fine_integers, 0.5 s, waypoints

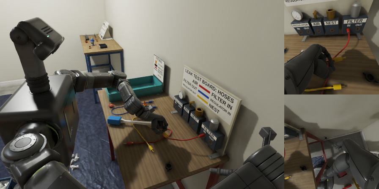R 571 -304 1054, -30 62 -72, 74 -32 -59, 96, tips 15 -12 123, 21 106 124, 4 106 125, -13 107 122, -28 104 102. L 475 63 921, 21 -43 -88, -86 -50 5, 0, tips 19 -46 106, 18 -61 107, 7 -45 63, -10 -42 56, -22 -42 51. Base. Camera 258 -570 1549, 15 85 -51, 98 -18 0
57077,-30441,105368,-20857,-11462,-487,9600,1497,-1207,12305,2110,10565,12424,396,10632,12532,-1253,10668,12163,-2814,10436,10223,47547,6263,92051,24329,-13744,5837,0,1864,-4552,10582,1808,-6055,10728,675,-4481,6266,-1047,-4235,5581,-2194,-4209,5073,0,0,0

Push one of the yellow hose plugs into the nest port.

57134,-30549,105253,-20845,-11454,-486,9600,1492,-1200,12307,2113,10562,12425,393,10631,12533,-1256,10666,12164,-2816,10434,10224,49305,2034,94548,26186,-4896,6134,43,2097,-6288,9250,2197,-4245,9665,677,-4483,6257,-1050,-4346,5571,-2124,-4126,5136,10,10,3
